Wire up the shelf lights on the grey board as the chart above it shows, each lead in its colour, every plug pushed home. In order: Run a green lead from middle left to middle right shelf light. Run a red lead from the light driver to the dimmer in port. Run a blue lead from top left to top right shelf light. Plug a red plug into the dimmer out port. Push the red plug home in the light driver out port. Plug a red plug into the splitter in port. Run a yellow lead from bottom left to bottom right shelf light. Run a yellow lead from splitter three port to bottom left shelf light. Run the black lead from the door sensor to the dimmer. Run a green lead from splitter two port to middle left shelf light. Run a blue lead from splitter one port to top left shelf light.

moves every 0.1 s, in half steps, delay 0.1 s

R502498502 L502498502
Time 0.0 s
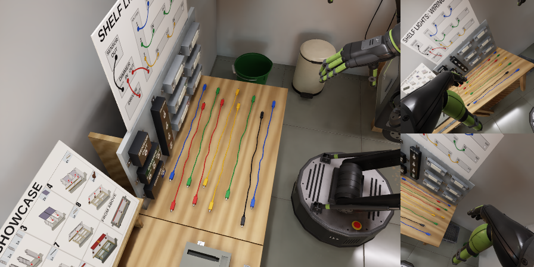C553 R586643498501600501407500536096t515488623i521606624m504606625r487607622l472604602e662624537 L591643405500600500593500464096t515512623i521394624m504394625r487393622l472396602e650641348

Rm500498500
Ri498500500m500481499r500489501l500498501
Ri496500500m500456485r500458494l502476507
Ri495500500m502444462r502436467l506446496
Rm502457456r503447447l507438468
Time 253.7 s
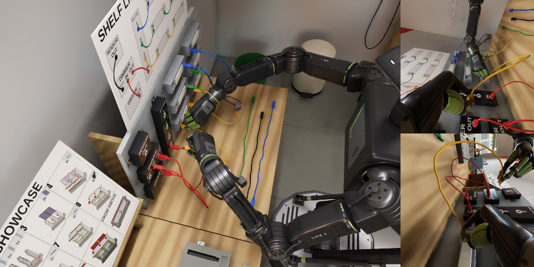C553 R479740442427568502482483403000t517537624i516558626m506545563r490543556l478541551e584708499 L486709396438568539478533408001t515465624i516443626m507455562r490457555l478458551e549738332

R488500510t502530486
R486498510502500502500
R486498512
R484498512
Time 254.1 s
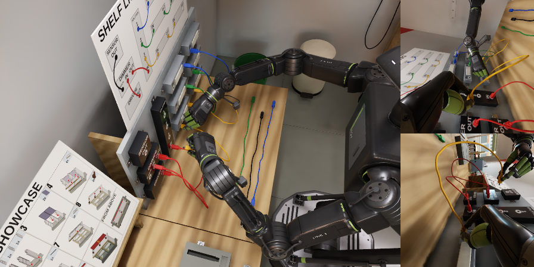C553 R478739443426567500485483403000t518537624i517558626m506545563r490543556l478541551e583710497 L486709396438568539478533408001t516465624i516443626m507455562r490457555l478458551e549738332

R488498510
hold
L502498502
hold
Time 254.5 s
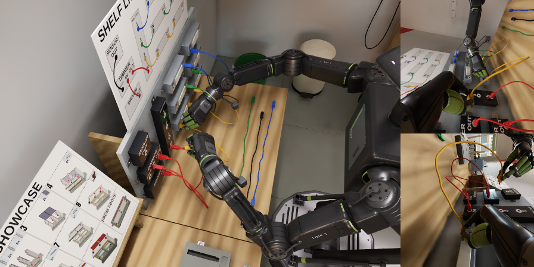C553 R477740443426568500485483403000t518537624i517558626m506545563r490543556l478541551e583710497 L486709396438568539478533408001t516465624i516443626m507455562r490457555l478458551e549738332

hold
hold
Lt501484495
hold
hold
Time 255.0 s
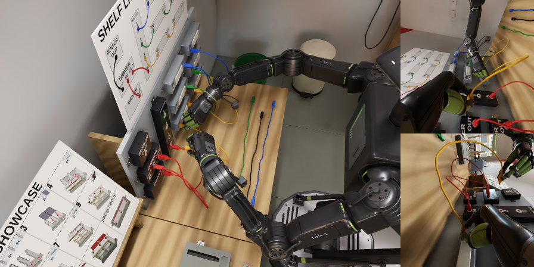C553 R477740443426568500485483403000t518537624i517558626m506545563r490543556l478541551e583710497 L486709396438568539478533408001t515465625i516443626m507455562r490457555l478458551e549738332

Rt500530486i506468483
hold
hold
R495498507e500492502
R499498504
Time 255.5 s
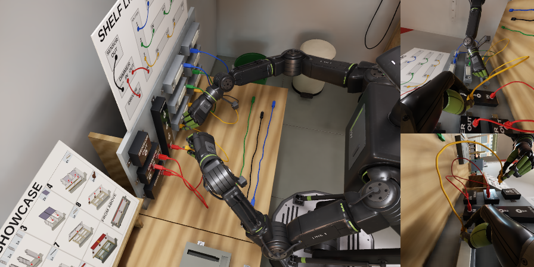C553 R477740443426568500484483403000t518537624i516558626m506545563r490543556l478541551e583709497 L486709396438568539478533408001t515465625i516443626m507455562r490457555l478458551e549738332

R504500501
R506500499t500523490i505475488
R506500499500500500500t500508497i501491497
R504498499t501499500i500501500
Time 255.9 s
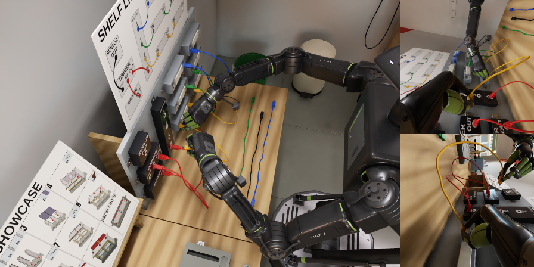C553 R478740443426567501484483403000t516537624i516558626m506545563r490543556l478541551e584709498 L486709396438568539478532408001t515465625i516443626m507455562r490457555l478458551e549738332

R504498499t501497500i500503500
Rt501495500i499504500
Rt500490500i499509499m500498503r500498504l501499504
Rt499492500m500499503r500499504l501499503
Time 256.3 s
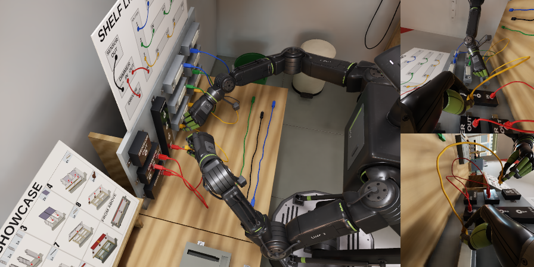C553 R478740443426567501484483403008t517531624i515563626m506545563r490543556l478541551e584709498 L486709396438568539478532408001t515465625i516443626m507455562r490457555l478458551e549738332

Ri500505499m500499507r500498507l501498506
Rt499499500i500501500m500500504l500499503
Ri500499500r500500504
Rm500499504r500500502l500500502
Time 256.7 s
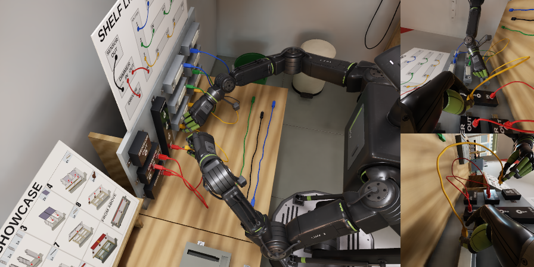C553 R478740442426567500484483403015t516526624i515569625m506543569r490541563l478539556e584709498 L486709396438568539478532408001t515465625i516443626m507455562r490457555l478458551e549738332

R508492499r500500502
R514488498
R525482496m500501502r500500502l501500502
R533474493t499504500i500495500m500501502r500499501 L502498502
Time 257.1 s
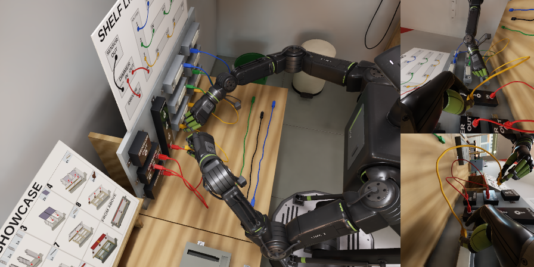C553 R481738442426567500484483403014t516526624i515568625m506542572r490541565l478539558e585707501 L486709396438568539478532408001t515465625i516443626m507455562r490457555l478458551e549738332

R546470493502504498500 L501502508498500502500
R558470491507508497500 L501510518
R570468493507512495500t500503499i500496499 L497518530497502504500
R580466497505514495500t501512497i502487496m500500498r500501498l500500498 L493526541495502503500
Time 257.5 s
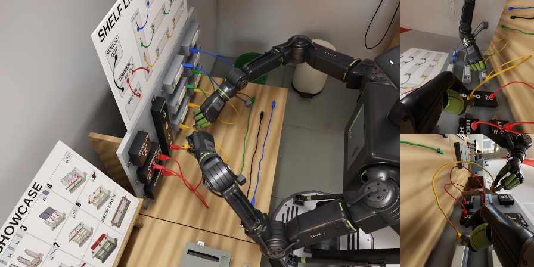C553 R493732441427568507478487403008t515530624i515564625m506543574r490540566l479539560e591699508 L485711400437568538477531408001t515465625i516443626m507455562r490457555l478458551e549738334

R584468507498518500500t501503499i501495499m500501500r500501500l500499500 L486534550495502503500
R582472517489520504500t501512497i502488496m500500498r500500498l500500498 L483538558495502503500
R571478522487516506500t500495502i499506502m500500501r500500501l500500501 L479538555495502503500
R558480519489514506500t500494502i499508502m500500501 L476532547496502501500t502481493i504519492
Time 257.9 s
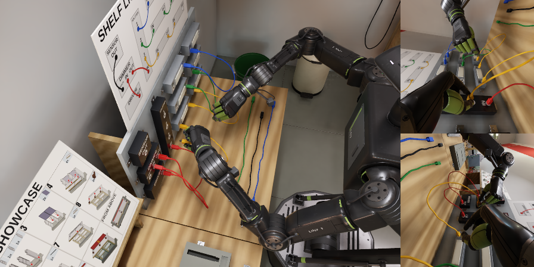C553 R510726445427567513466481408000t516539622i517553622m506543573r490540565l479539558e604700516 L481720412437568537475527407001t515465625i516443626m507455562r490457555l478458551e549739340

R537488512493510503500i498510503 L481522529t502477491i504522490
R515494505496504501500t499496501 L488512512t503474489i504525488
L494504501500500502500t504476490i501523489
R503498496 L500500498t506485495i500515494
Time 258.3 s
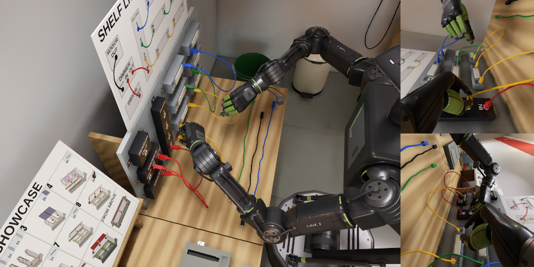C553 R515724447427567514462477410007t515531624i515563625m506544574r490541566l478539559e608702519 L477724416437568536474525407000t511464624i518443626m507455562r490457555l478458551e548738344

Lt508485495
R502498498
hold
hold
